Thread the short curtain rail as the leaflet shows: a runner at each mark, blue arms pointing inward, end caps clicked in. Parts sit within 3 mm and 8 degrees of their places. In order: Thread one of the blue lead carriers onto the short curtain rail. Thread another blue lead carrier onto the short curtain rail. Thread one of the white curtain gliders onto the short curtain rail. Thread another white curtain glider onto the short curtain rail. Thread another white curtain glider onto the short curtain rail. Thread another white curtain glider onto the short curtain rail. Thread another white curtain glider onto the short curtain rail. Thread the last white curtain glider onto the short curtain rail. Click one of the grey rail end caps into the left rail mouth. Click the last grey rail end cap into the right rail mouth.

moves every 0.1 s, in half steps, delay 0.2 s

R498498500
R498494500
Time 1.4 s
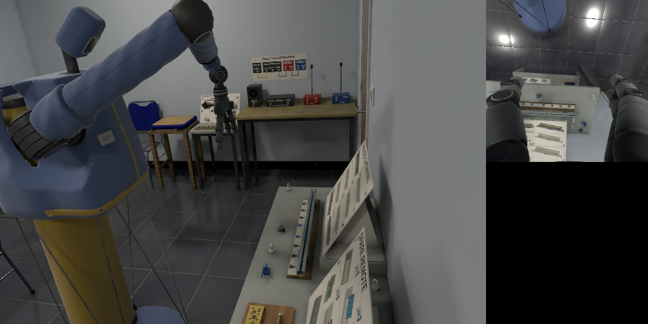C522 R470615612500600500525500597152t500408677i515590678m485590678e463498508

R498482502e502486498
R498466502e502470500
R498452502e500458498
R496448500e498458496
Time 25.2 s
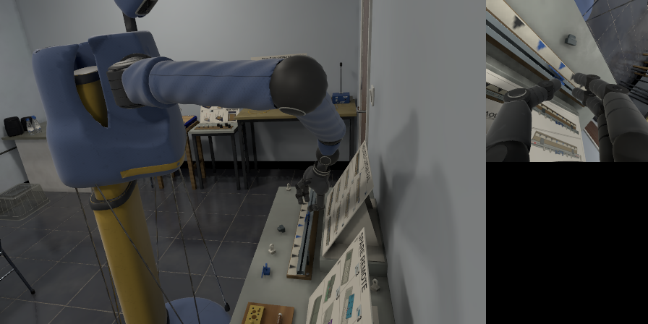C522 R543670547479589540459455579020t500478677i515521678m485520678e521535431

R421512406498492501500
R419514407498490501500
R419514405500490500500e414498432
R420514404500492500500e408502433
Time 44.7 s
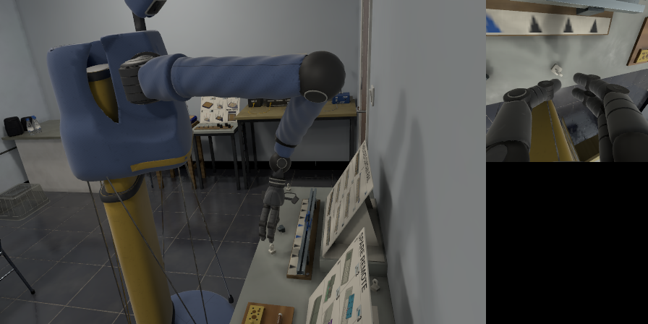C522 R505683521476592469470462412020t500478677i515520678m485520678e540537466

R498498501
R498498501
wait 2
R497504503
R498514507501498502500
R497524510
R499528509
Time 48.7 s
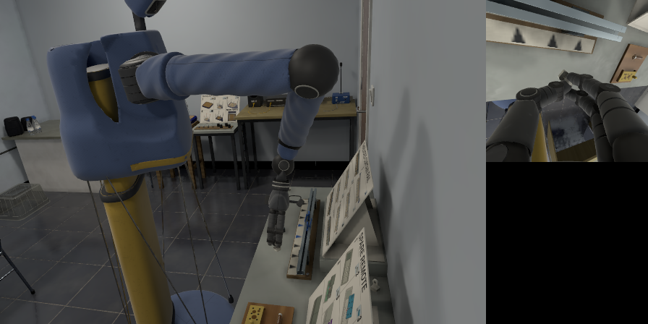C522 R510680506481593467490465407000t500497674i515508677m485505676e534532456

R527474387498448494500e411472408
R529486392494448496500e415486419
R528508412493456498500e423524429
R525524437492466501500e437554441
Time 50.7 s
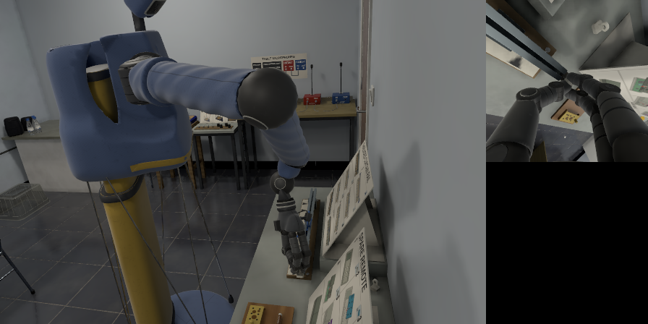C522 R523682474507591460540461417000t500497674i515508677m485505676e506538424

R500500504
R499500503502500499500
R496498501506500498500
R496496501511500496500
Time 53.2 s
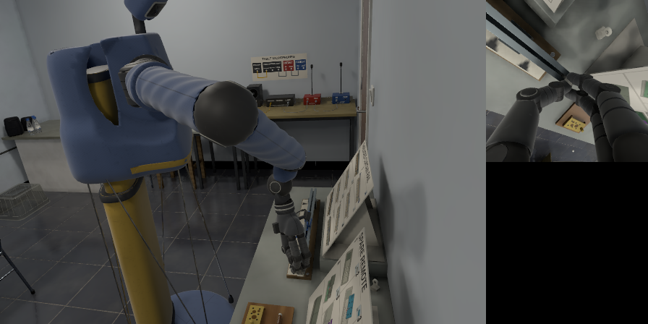C522 R523682475512596475539472412000t500497674i515508677m485505676e486540411

R501496515e501514502
R504496516e508508505
R504496522494500502500e538504522
R506494528486500503500e579500551
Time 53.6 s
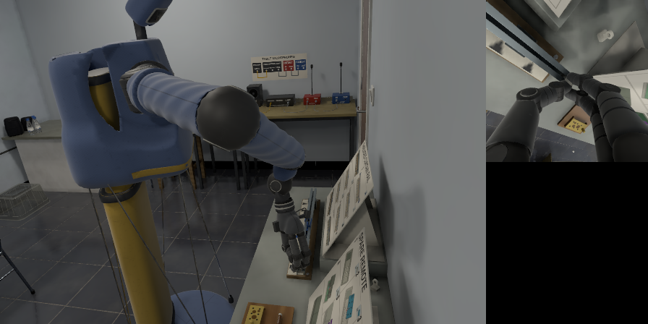C522 R523683477512596475539472412000t500497674i515508677m485505676e487543411

R509496540481500505500i500480490e614502579
R512494547477500507500e621508593
R512494553482500505500e615496599
R515496561490500502500e595484592
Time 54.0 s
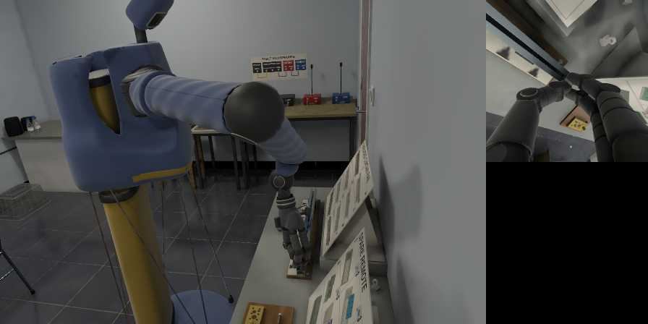C522 R525683482510594468540467414000t500498674i515508678m485505676e502543421

R514494565e576484580
R515492567e564486572
R516496571e566474582
R517494573e561476581
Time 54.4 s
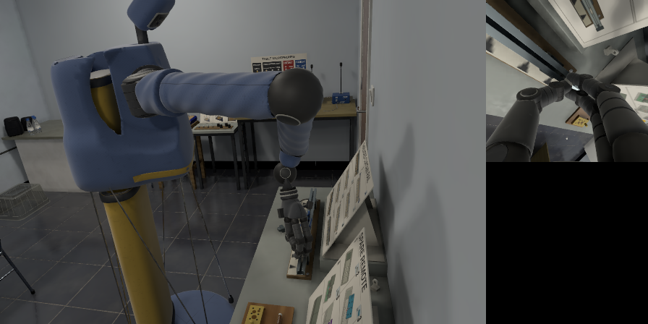C522 R528682493508591460540460417000t500497674i515508678m485505676e523541441

R517494573e548492569
R518494568e537504557
R515494563e531502552
R513494555e528496551
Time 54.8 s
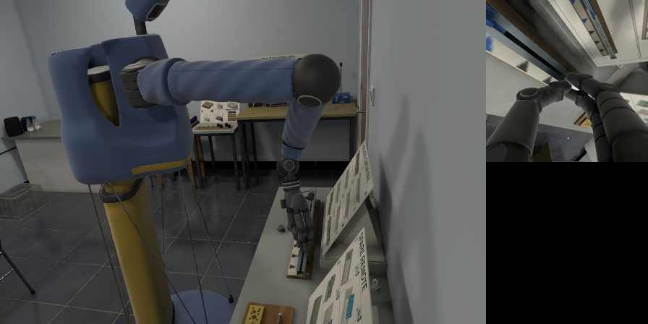C522 R532682508508591460540460418000t500497674i515508678m485505676e536538460

R508494544e526484550
R506494532e519478540
R503494518e509480522
hold
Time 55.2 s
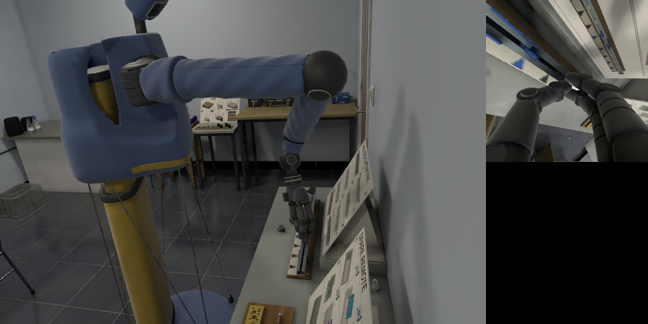C522 R535682519508591460540460418000t500497674i515508678m485505676e543537472

hold
hold
R499494503
hold
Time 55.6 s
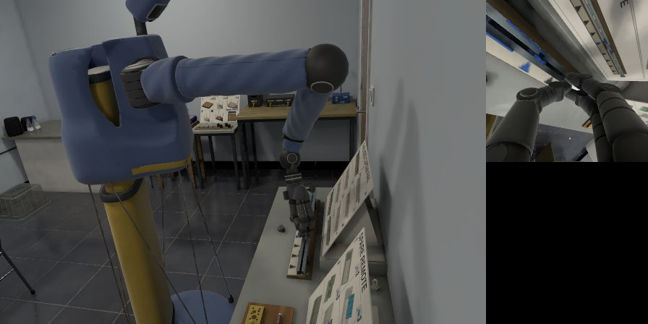C522 R535682521508591460540461417000t500497674i515508678m485505676e545534476

hold
R498496501
hold
Rt500511494i500490495m500492496
Rt500501500i500500501m500499500
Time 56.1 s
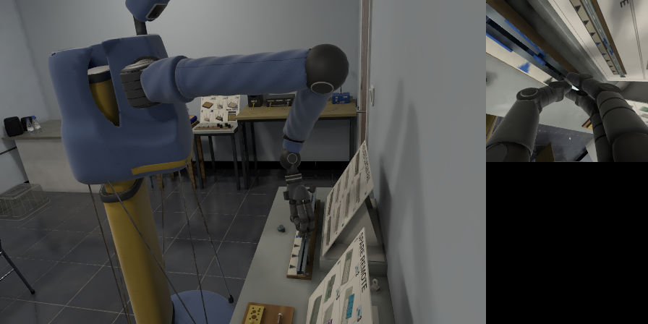C522 R536682521508591460540461417000t500497674i515508678m485505676e545534476

Rt500499500i500501500m500501500
Rt500497500i500502500m500502500
Rt500497499i500503499m500503499
Rt500490500i500508499m500509500
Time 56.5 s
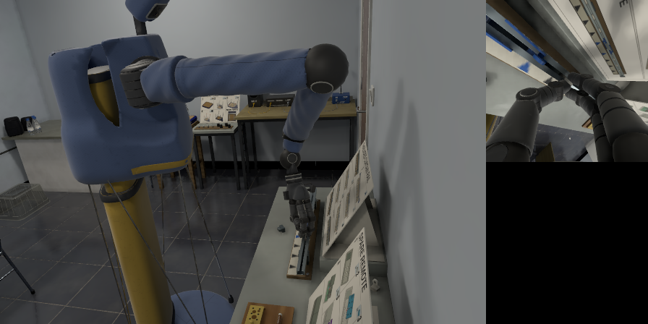C522 R535682521508591460540461417000t500495675i515510679m485507676e545534476

Rt500488501i500511499m500510501
Rt500488502i500509500m500508502
R497498503t500488503i500503501m500505502
Rt500488503i500499500
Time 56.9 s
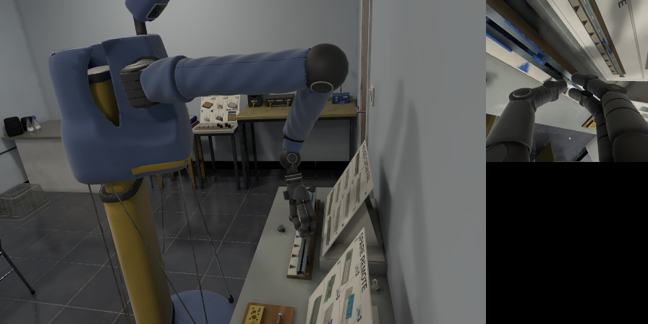C522 R536682521508591460540461417006t500488674i515519677m485515677e545534476

R496494501t500486503i500499500m500503500
R496484501t500485504m500503500
R496470501t500487504m500502500
R496458501t500497501
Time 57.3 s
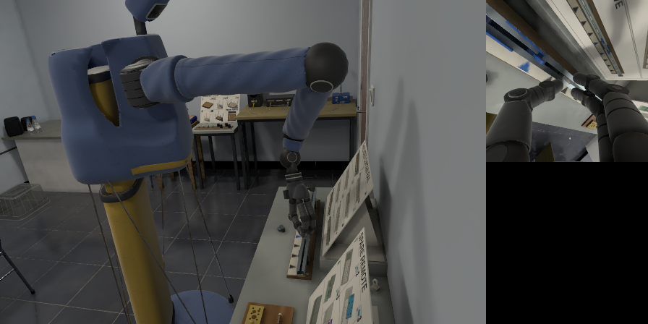C522 R536681521508591460540461417017t500480675i515520678m485519678e545533476

R496458501t500505499
R499470503t500507498
R499484503t500505499
hold
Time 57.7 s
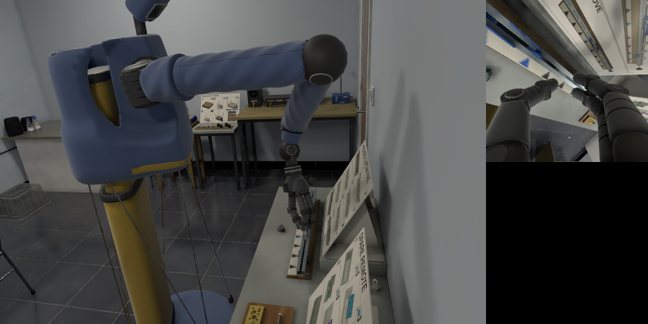C522 R535673521508591460540461417024t500474677i515520678m485520678e543528474

Rt500501500
hold
hold
R496490519500502500500
R498484539500504500500
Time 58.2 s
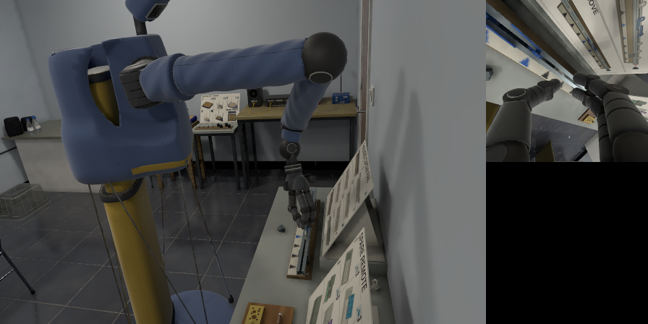C522 R536673521508591460540461417020t500477676i515520678m485520678e543527474

R499486575502506499500e526496563
R500494605502510499500
R499502627502512499500
R499508631504512500500
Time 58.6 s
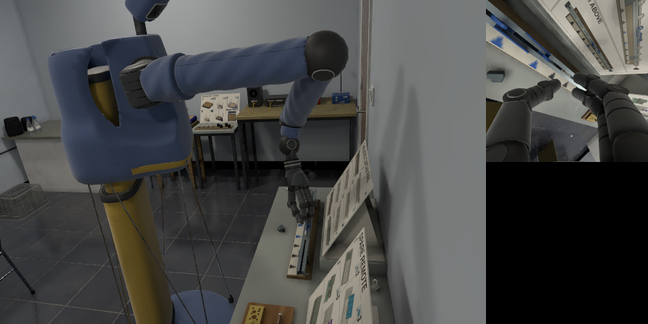C522 R535671529507592461538461416020t500478676i515520678m485520678e546526481

R500508633504512500500e528524607
R499508631504512499500e524520608
R498508634504512499500e519526606
R498508634504512499500e514526604
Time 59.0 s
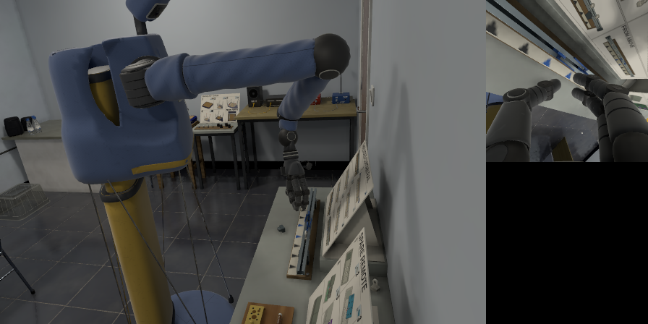C522 R536672555504592462531463412020t500478676i515520678m485520678e554530505

R500508633504512500500e508526604
R499508631504512500500
R499508627504512499500
R498508623504510499500e494512603
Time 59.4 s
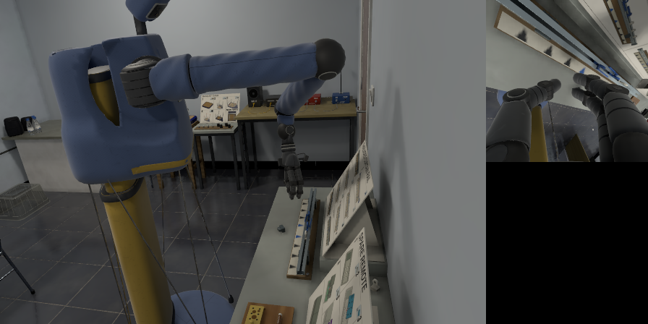C522 R535674583500593463522464409020t500478676i515520678m485520678e557535529

R499506620504510499500e489488611
R501506620504510499500e485494606
R498506618504512499500e479488609
R498508618504512500500e474486611
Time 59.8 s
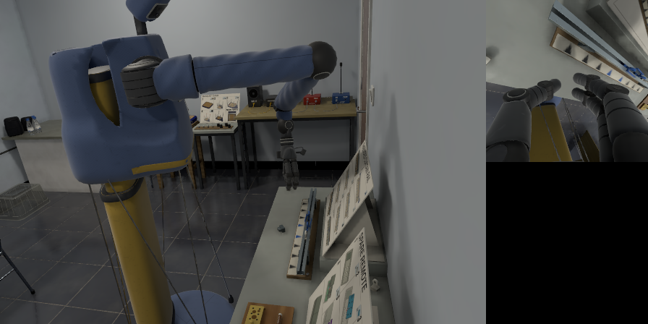C522 R535677610498594465515466407020t500478676i515520678m485520678e556537552

R500510611504510499500
R500516594502508499500
R500518566502506499500
R499518537
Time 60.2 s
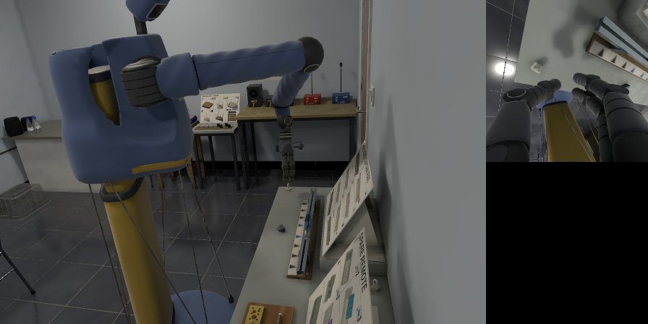C522 R535679634495594467507467406020t500478676i515520678m485520678e550536575

R498514516
hold
R498500501502500499500
hold
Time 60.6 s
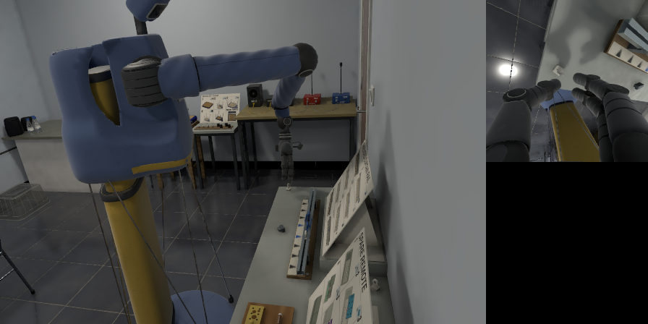C522 R535683644494594467504467406020t500478676i515520678m485520678e548540583

hold
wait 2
R497498499
hold
R497498499
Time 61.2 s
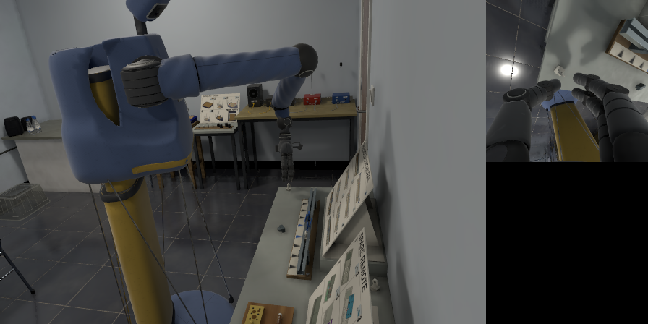C522 R535683644494595468504468405020t500478676i515520678m485520678e548541583

hold
hold
R498506501
R496514501
R495524504
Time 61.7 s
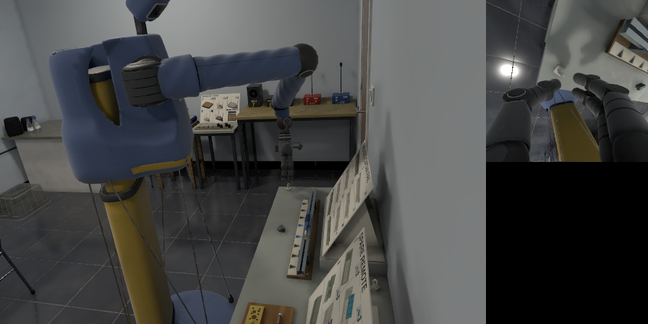C522 R535683644494595468504468405020t500478676i515520678m485520678e548541583

R495528504
R497530503
R498526501
R498518501
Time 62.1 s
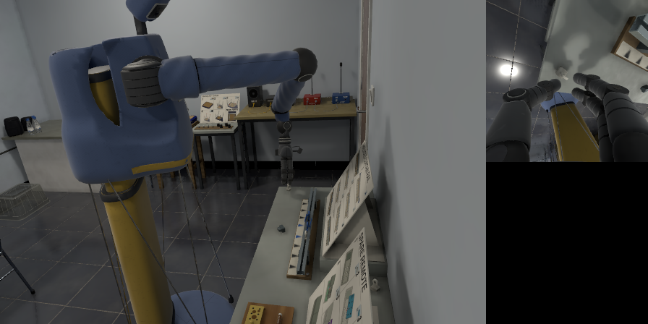C522 R535689644494594468504468405020t500478676i515520678m485520678e547544584

R498510501
hold
hold
Rt500504500i500496500m500496500
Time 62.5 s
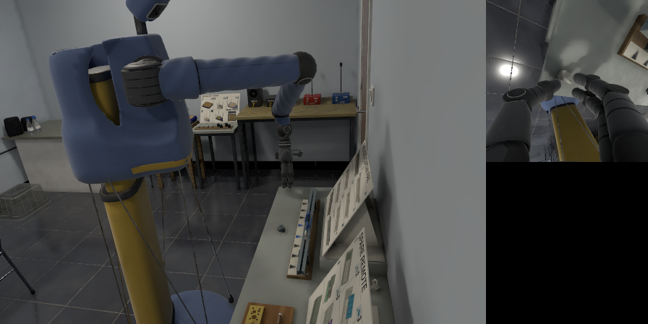C522 R535692644494594468504468405020t500478676i515520678m485520678e547548585

Rt500505500
Ri500496500m500495500
Rt500505500i500495500m500495500
Rt500505500m500495500
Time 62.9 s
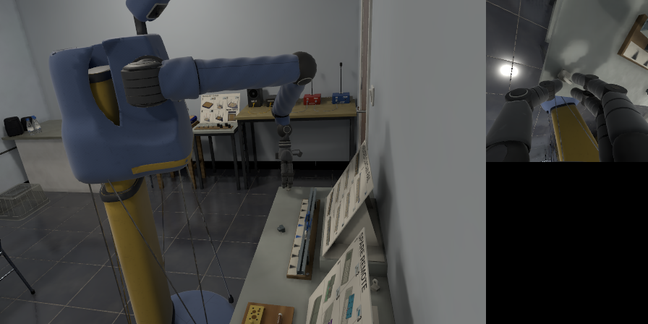C522 R535692644494595468504468405013t500481676i515517678m485517678e547548585

Rt500505500i500495500m500495500
Rt500505500i500495500m500495500
Rt500505500i500495500m500495500
Rt500504500i500495500m500496500
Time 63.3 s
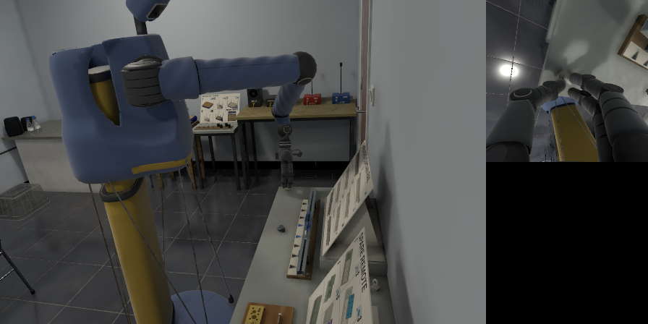C522 R535692644494595468504468405002t500487676i515512678m485511678e547548585

Rt500509496i500493497m500493497
Rt500518490i500486493m500486493
Rt500524485i500480489m500481490
hold
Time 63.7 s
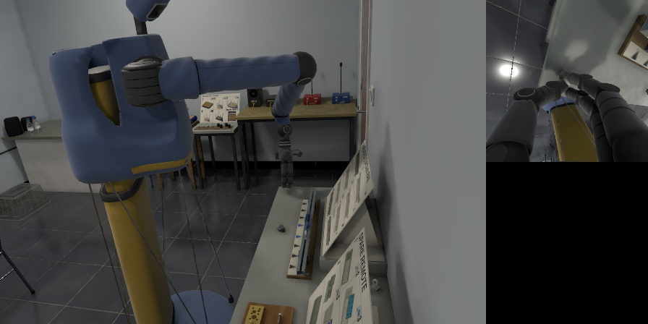C522 R535692644494595468504468405000t500492676i515508678m485506677e547548585

hold
R499480498502502499500t500521488i500482491
R503460497503508497500
R512444491505530492500
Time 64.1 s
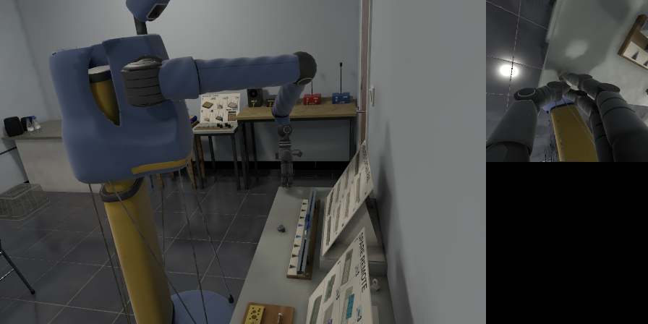C522 R535692644494595468504468405000t500495674i515507677m485503676e547548585

R520442484509554486500
R527458477513568482500
R531478475513574482500e520474424
R529492476512578487500e519484426
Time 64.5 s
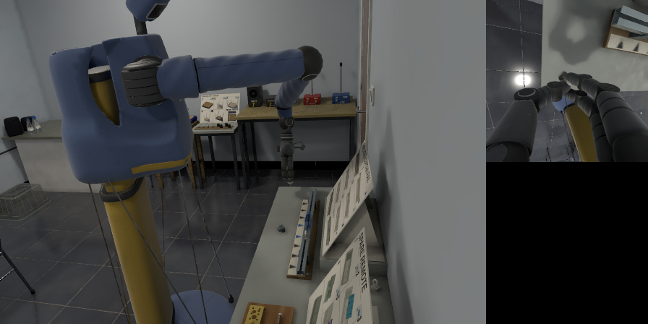C522 R538681642494597475476474406000t500495674i515507677m485503676e551543575

R529490480513578489500
R528494478514578491500
R529496476514578492500
R529494476513578495500
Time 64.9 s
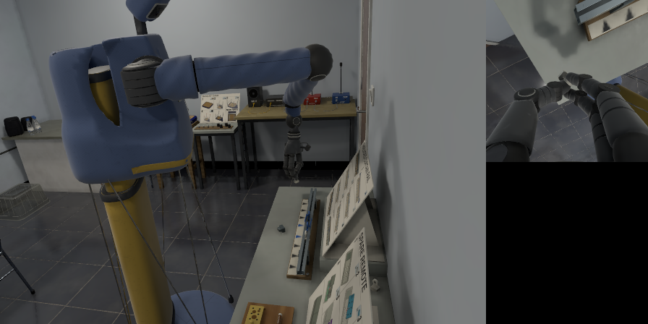C522 R545679638493599488428487432000t500495674i515507677m485503676e555540557

R530492478514578497500
R531494480513578499500e499536408
R530494478512580504500e495536410
R528494478513578506500e492542411
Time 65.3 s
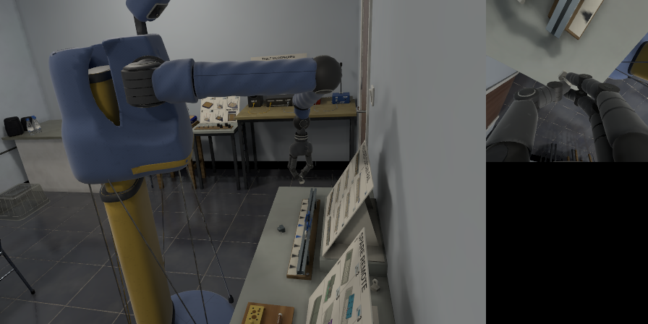C522 R552679633493600501402494482000t500495674i515507677m485503676e557548536

R528494478514578508500e488542406
R530496478514578509500e485542410
R531494480513578512500e480550415
R528496478513576517500e474566416
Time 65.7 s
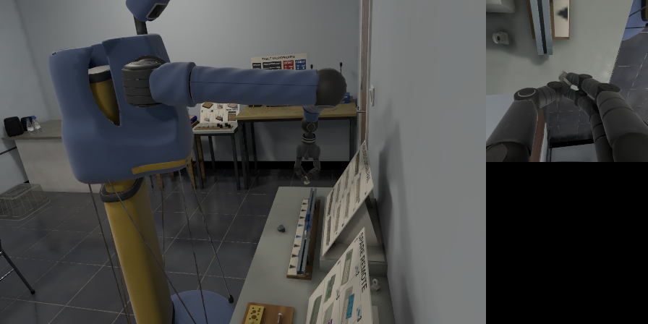C522 R558678628493599514408488537000t500495674i515507677m485503676e555555518

R526500479513572517500
R523508476512560515500
R516514481509548514500
R507520485505530509500
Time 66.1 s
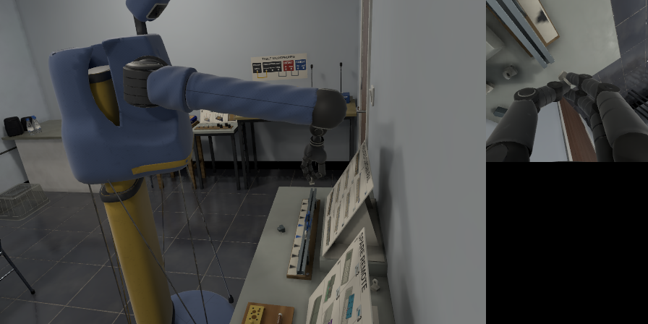C522 R565678624493596527442474577000t500495674i515507677m485503676e551566501

R503520490504516505500
R499512496
hold
hold
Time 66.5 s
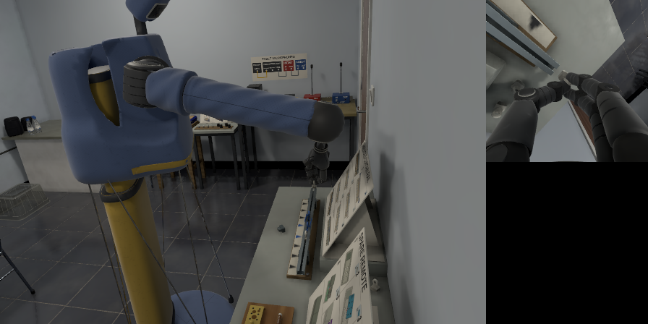C522 R567682621493594532460468586000t500495674i515507677m485503676e547573493

R498498501
R497498499
R496498491e496494495
R494498485
R494498483
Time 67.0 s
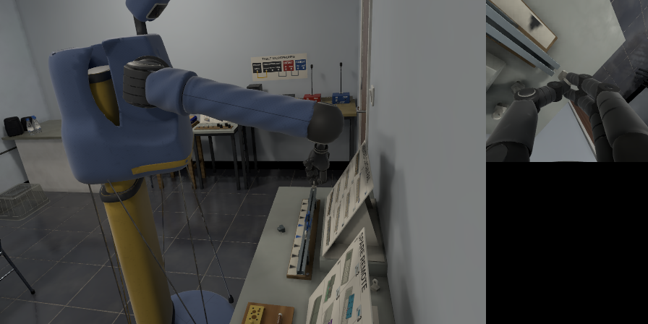C522 R567682620493594532460468586000t500495674i515507677m485503676e547574492

R492500486
R497496493
R497496499
R496496501
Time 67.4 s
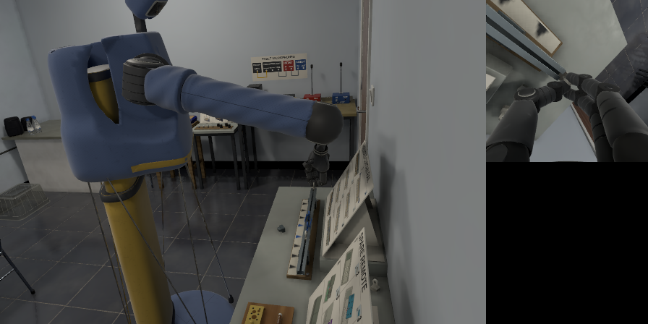C522 R566682617493594532460468586000t500495674i515507677m485503676e545573489

hold
R497496499
R497498499
R497500499
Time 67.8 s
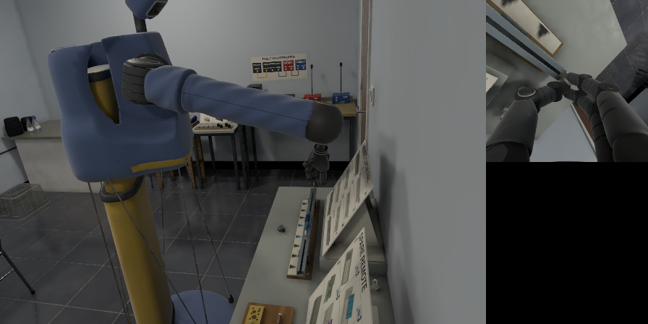C522 R566682616493594532460468586000t500495674i515507677m485503676e545573488

R498502501498500501500
R498500501494500502500
R499496503488500502500
R498496505486500503500
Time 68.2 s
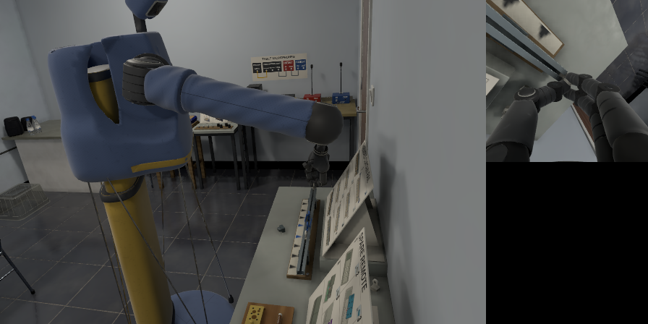C522 R566682616493594532460468586000t500495674i515507677m485503676e545573488

R498498505484500504500
R498500501484500504500
R498498501486500503500
hold
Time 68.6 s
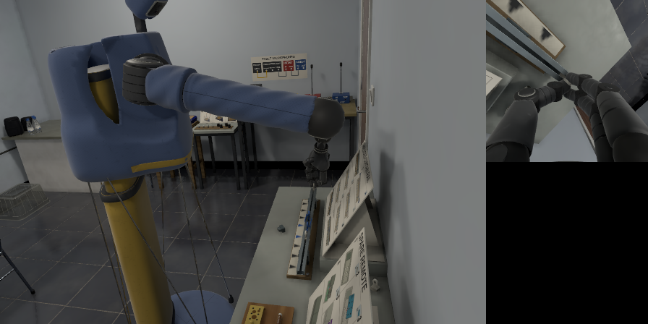C522 R566682616491597524461474588000t500495674i515507677m485503676e548571495

hold
R497498499
R498498501498500501500
hold
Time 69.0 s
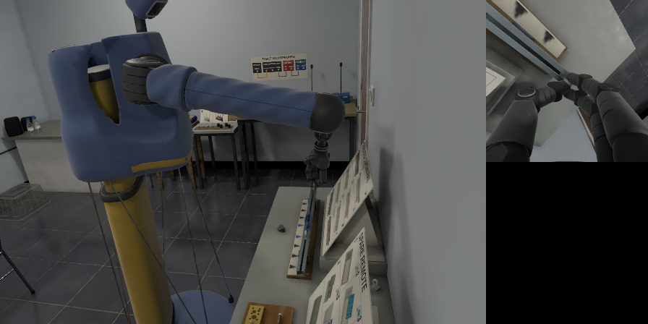C522 R566683616489598518461479590000t500495674i515507677m485503676e550569500

hold
hold
hold
hold
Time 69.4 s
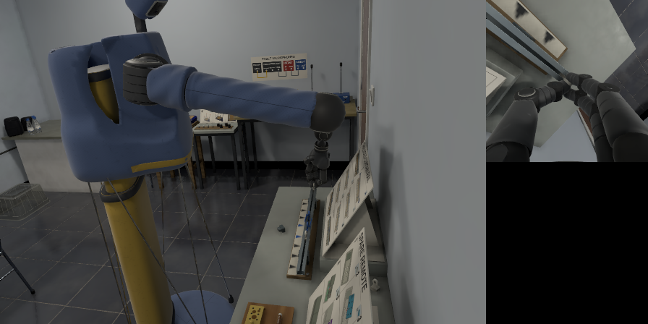C522 R566683616489598517461480590000t500495674i515507677m485503676e550569501

R497498503
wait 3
R497498497
R495498493
R495498491
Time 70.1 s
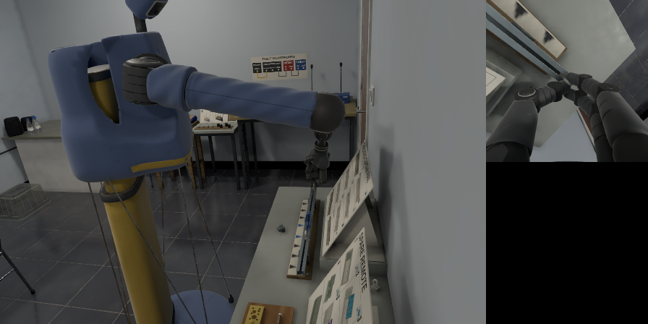C522 R566683616489598517461480590000t500495674i515507677m485503676e550569501

R494498490
R495498487
R494498485502500499500
R492498479509500496500
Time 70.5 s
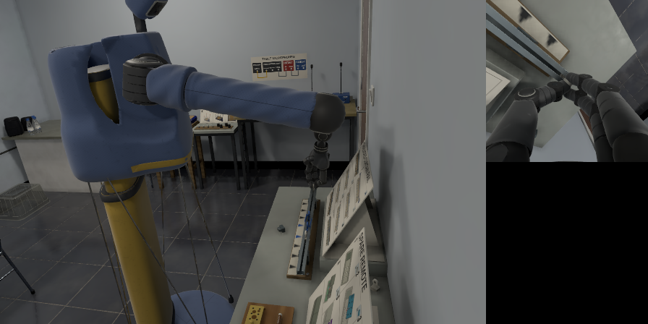C522 R565682613489598517461480590000t500495674i515507677m485503676e549569499

R489496472515500494500
R487496460519500495500
R485496454519500495500e458512402
R484496448514500497500e460504413
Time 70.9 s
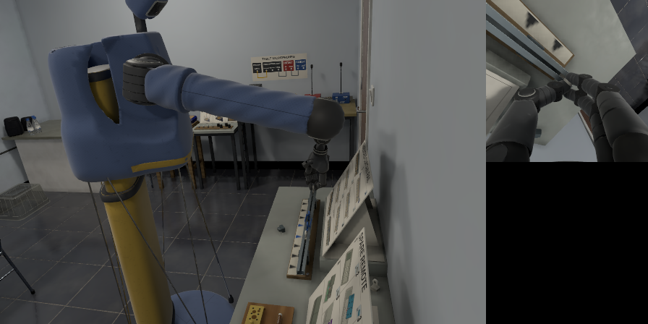C522 R564682608491597524460474588000t500495674i515507677m485503676e546570489

R482496443e466498427
R481496439e466498434
R479496435e467494436
R479496433e466492438
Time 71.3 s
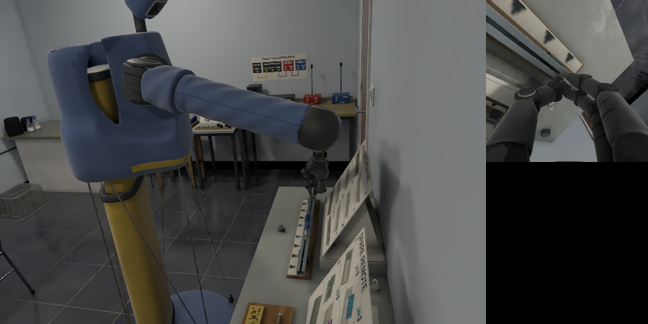C522 R560682597493594532460468586000t500495674i515507677m485503676e539571472

R479496433e464492439
R479496435e463494442
R479494435e463490443
R482494443e465490449
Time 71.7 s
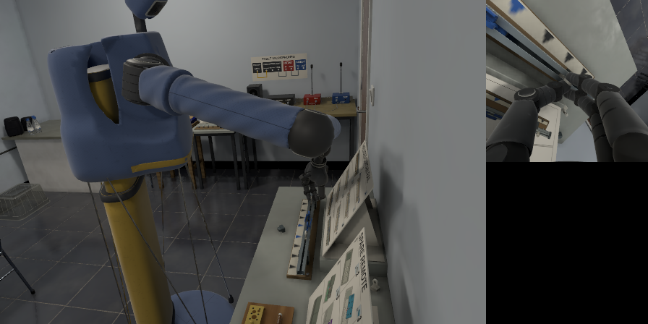C522 R557682583493594532460468586000t500495674i515507677m485503676e532570459

R486494452e472490459
R489494466
R491494478
hold
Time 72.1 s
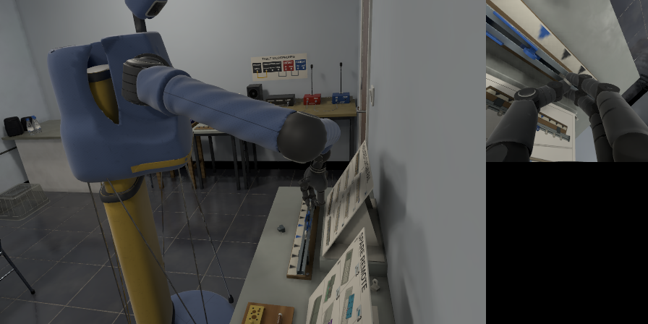C522 R554682571493594532460468586000t500495674i515507677m485503676e525568448

hold
R498494501
hold
hold
hold
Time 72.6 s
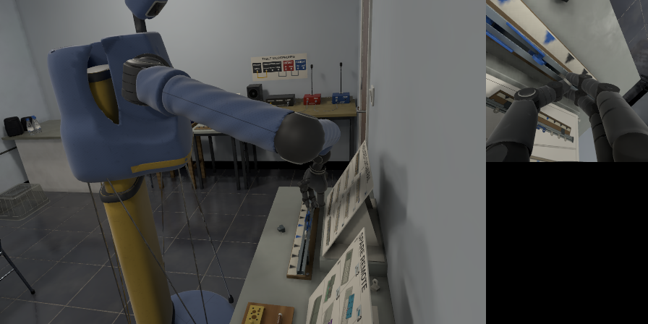C522 R553682569493594532460468586000t500495674i515507677m485503676e523568446

R497496499
hold
Rt500516492i500486494m500488495
Rt500505497i500495498m500496498
Rt500499500i500501500m500501500
Rt500498500i500502500m500502500
